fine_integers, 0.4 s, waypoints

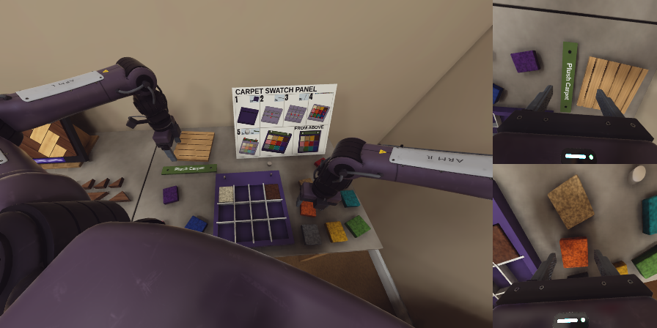R 418 -104 856, 0 0 -100, 21 -98 0, 74. L 411 444 941, 0 0 -100, 90 44 0, 85. Base. Head 22 55. Camera 123 29 1436, 54 21 -82, 37 -93 0
41787,-10421,85624,31213,3275,-41,7353,41096,44422,94141,16649,26604,29,8453,0,0,0,3801,9520

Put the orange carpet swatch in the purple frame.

41742,-10465,84669,31220,3277,-17,4153,41082,44444,94139,16650,26602,27,8453,8,-6,-1,3799,9520
